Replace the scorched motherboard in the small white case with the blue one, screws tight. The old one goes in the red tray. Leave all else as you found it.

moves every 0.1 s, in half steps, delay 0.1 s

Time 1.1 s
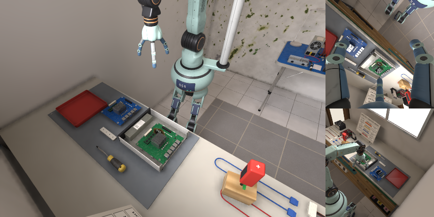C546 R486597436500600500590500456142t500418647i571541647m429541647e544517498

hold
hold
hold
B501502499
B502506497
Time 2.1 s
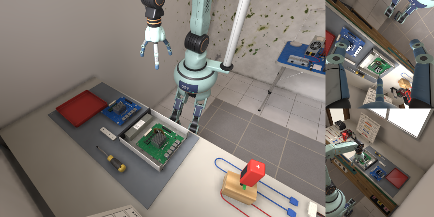C546 R491597432500600500589500454142t500418647i571541647m429541647e549518494

B509530486
B509532485
B510534484
B510535483
B511536483
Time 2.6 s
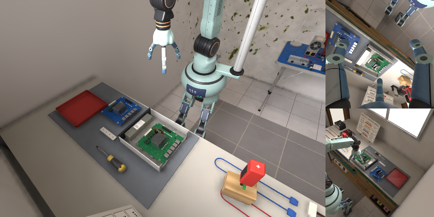C546 R500597423500600500586500449142t500418647i571541647m429541647e561518481

B511536483
B511536483
B510536483
B510535484
B510533484
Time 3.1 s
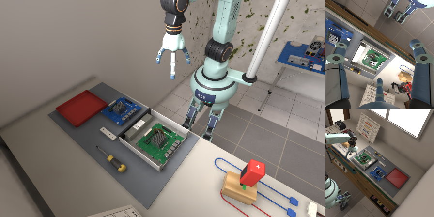C546 R510597411500600500582500443142t500418647i571541647m429541647e575518466

B509530486
B508527487
B507523489
B506520490
B504516492
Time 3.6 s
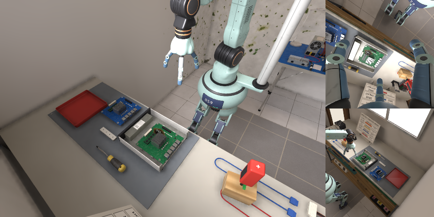C546 R518597402500600500579500439142t500418647i571541647m429541647e585518453

B503512494
B502507497
hold
hold
hold
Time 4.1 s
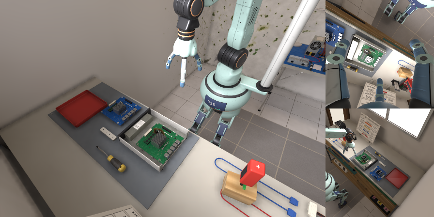C546 R519597399500600500578500438142t500418647i571541647m429541647e589518448

hold
hold
hold
hold
R524506456500520500500t500505500i495497500m505497500
R549512409500542500500t500512500i490494500m510494500
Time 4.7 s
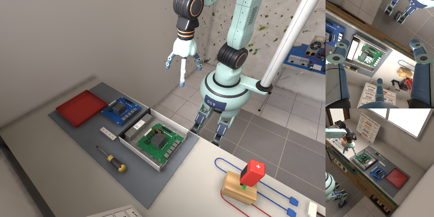C546 R519597400500600500578500438142t500418647i571541647m429541647e589518448

R558514393500548500500i490494500m510494500
R560514393500550500500t500510499i491495499m509495499
R560514395498550498500t500506500i491495500m509495500
R560514395496550497500t500505500i490495500m510495500
R558516395498550500500t500505500i490494500m510494500
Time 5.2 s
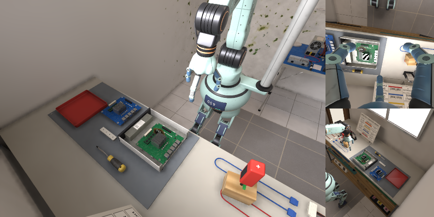C546 R534600373499600501544501410116t500433646i557533647m443533647e582519441

R558516393498550500500t500507500i496498500m504498500
R558514393498548500500t500508500i496498500m504498500
R558514395498548498500t500508500i498499500m502499500
R560516395496550497500t500504500i488493499m512493499
R558516395496550499500t500501500i498499500m502499500
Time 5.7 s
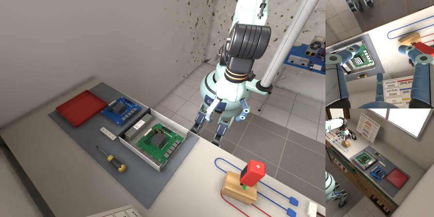C546 R550604343500600501499501400096t500443647i548528647m452528647e577525423

R558514393498550500500i499499500m501499500
R558516395498548500500t500502500i504502500m496502500
R558516397498548500500
R555514402498546500500i502501500m498501500
R543512420498538500500
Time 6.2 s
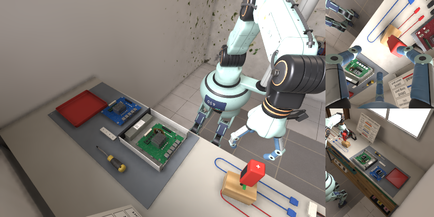C546 R565608315500600501454501411090t500445647i545526647m455526647e579538399

R530510445498526500500
R516506470498514500500
hold
hold
hold
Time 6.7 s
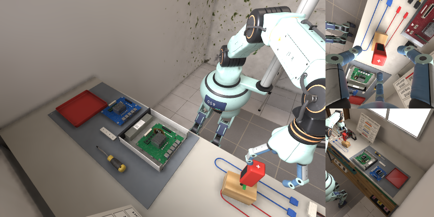C546 R572610302500600500436500423091t500446647i546527647m454527647e581548387

R500500500
hold
hold
R483530505
R470562509500498500500
R479580506
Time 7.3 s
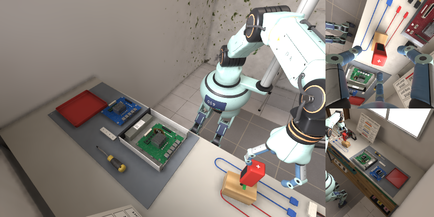C546 R571612302500600500436500423091t500446647i546527647m454527647e581548388

R494584501
R500578500
R500562502
R500546502
R500530500
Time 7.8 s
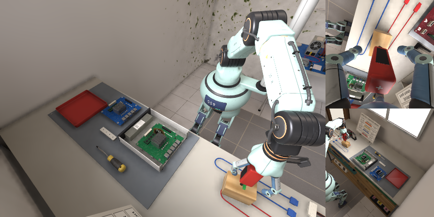C546 R568633303500600500437500423091t500446647i546527647m454527647e579551386

R502522500
R502516500
hold
hold
hold
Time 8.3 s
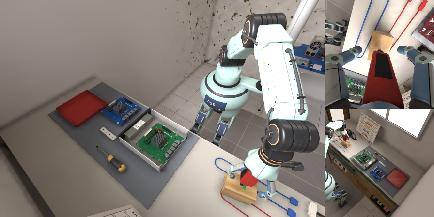C546 R568639303500600500437500423091t500446647i546527647m454527647e579552385

Rt500505500i496498500m504498500
hold
Rt500505500i496498500m504498500
Rt500505500i496497500m504497500
Rt500505500i496497500m504497500
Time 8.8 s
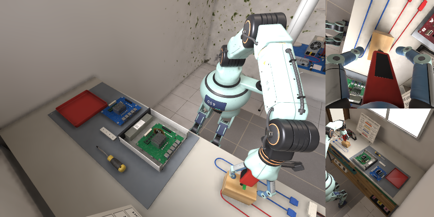C546 R568639303500600500437500423083t500451647i543525647m457525647e579552385

Rt500505500i496497500m504497500
Rt500505500i496498500m504498500
Rt500505500i495498500m505498500
Rt500505500i495498500m505498500
Rt500505500i496498500m504498500
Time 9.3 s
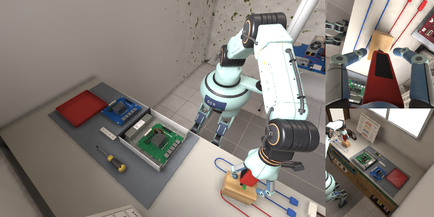C546 R568639303500600500437500423068t500459647i537521647m463521647e579552385

Rt500505500i496497500m504497500
Rt500505500i496497500m504497500
Rt500505500i496497500m505497500
Rt500505500i495497500m505497500
Rt500505500i495498500m505497500
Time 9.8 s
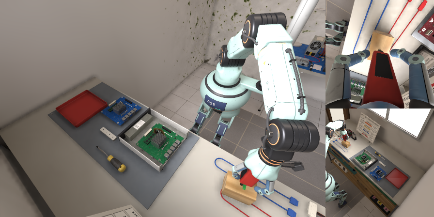C546 R568639303500600500437500423054t500466647i531518647m469518647e579552385

Rt500505500i495498500m505498500
Rt500505500i495497500m505497500
Rt500505500i499500500m500500499
Rt500501499i498499499m503499499
Rt500509496i487493495m513493495
Rt500516493i477486490m524487490
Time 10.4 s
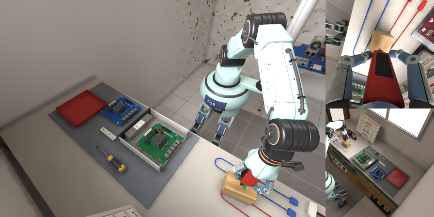C546 R568639303500600500437500423046t500472647i528516647m472516647e579552385

Rt500521490i471483485m529483485
Rm528485485
Rt500520491i472486485
hold
hold
Ri472486486m529486486
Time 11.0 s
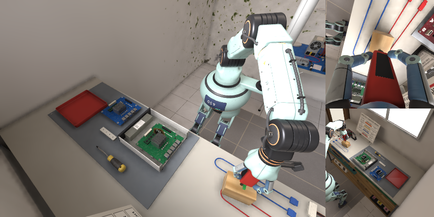C546 R568639303500600500437500423041t500474645i526514646m473514646e579552385

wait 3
R500486500
R500472500
R500452500
R500436500
R500430500
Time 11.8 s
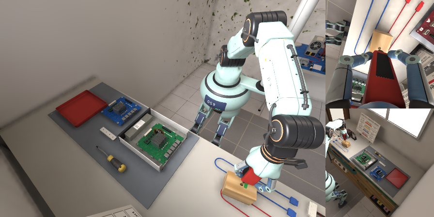C546 R568633303500600500437500423041t500475645i526514646m473514646e579550386

R500436500i472487486m530487485
R500450500
R496466501500498498500
R474480509500488498500
R451492522500480500500
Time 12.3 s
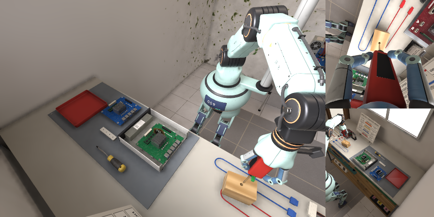C546 R568618303500600500437500422040t500475645i526514646m473515646e579548388

R438496527500472500500
R431498530500468500500
R431498530500468500500t500518492i471488485m530487485
R431496530500466500500
R431496530500466500500
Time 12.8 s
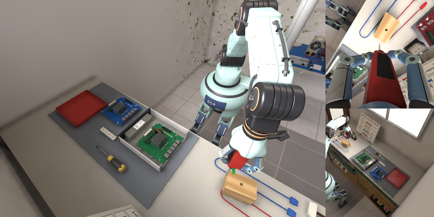C546 R551618310501600500460500408040t500476645i526514646m473515646e573545393

R431496530500466500500
R431496530500466500500
R431498530500466500500
R431498530500466500500
R431498530500466502500
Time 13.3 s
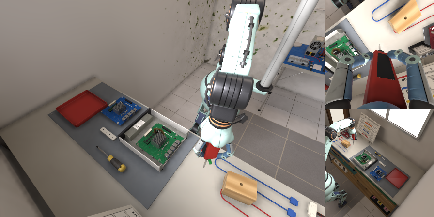C546 R533617319502600500492500400040t500476645i526515646m473515646e565543397

R431498530500466502500t500517493i471488485m530488485
R431496530500466500500
R434496529500468500500
R431498530500466500500
R431496530500466500500
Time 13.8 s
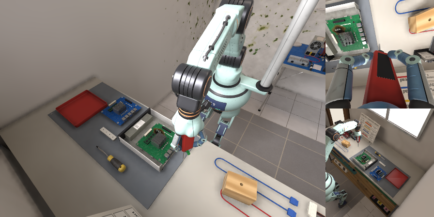C546 R514617327502600500524500403040t500476645i526515646m473515646e558545400

R431498530500466500500
R431504530500466502500
R438514527500468502500t500516493i470489485m531488485
R456544520500476500500
R475568512500486500500
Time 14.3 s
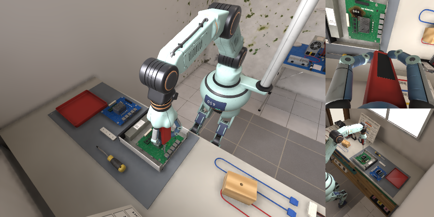C546 R495618335502600501554499416040t500476645i526515646m473515646e549549402

R491558504
R498534502500498502500
R502512500
hold
R500498500
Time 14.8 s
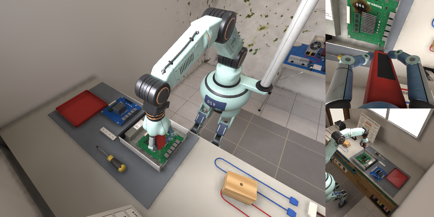C546 R492631337502600501560500420040t500476645i526515646m473515647e546552401

Rt500515494m531489485
hold
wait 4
R496502499498500500500
R494508499t500514494i469489484m532489484
R496506499498500502500
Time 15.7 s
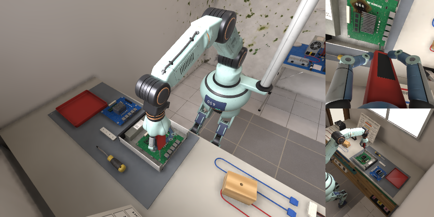C546 R491631337502600500560499420040t500476646i526515646m473515647e546552401

hold
hold
hold
hold
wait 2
R500502502
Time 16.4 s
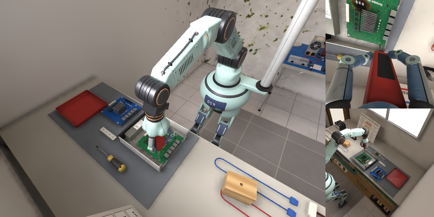C546 R491632337501600499560499420040t500476646i526515646m473515647e546552401

R500508502
R500512500t500513495
R500514500
R500514500
R500514502
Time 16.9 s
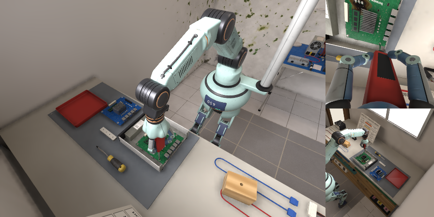C546 R491635337501600499560499420040t500476646i526515646m473515647e546552400

R500516502
Ri470491486m532490484
hold
hold
R500514500
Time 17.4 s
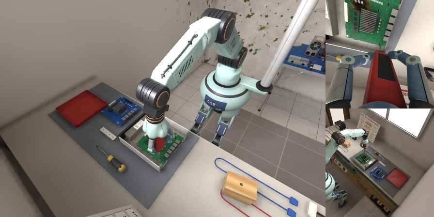C546 R491635337501600499560498420040t500477645i525516646m473516646e545552401

hold
R500514500t499511496
hold
R500514500
hold
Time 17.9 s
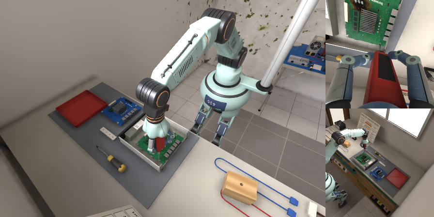C546 R491635337501600499560498420040t500477645i525516646m473516646e545552401

Rm534491485
R500514500
hold
hold
hold
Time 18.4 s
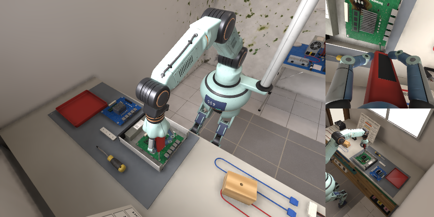C546 R491635337501600499560498420040t500477645i525516646m473516646e546552401

hold
hold
Rt499510496m534491484
R500516500
hold
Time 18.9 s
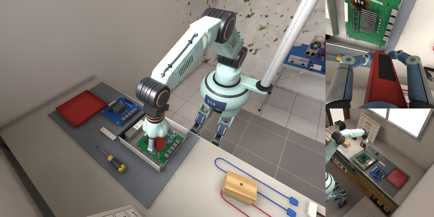C546 R491635337501600498560498420040t500478645i525516646m473517646e546552401

R500516500
hold
R500516500
Rt499509497
R500516500t500516492i474483486m528483486
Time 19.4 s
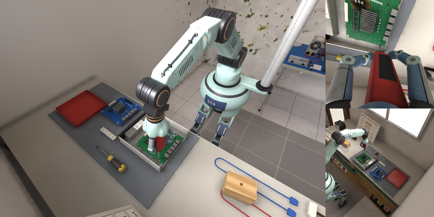C546 R491634337501600498560498420040t500478645i525516646m473517646e546552401

hold
hold
R500502500
R500488500i474487488
R500476500
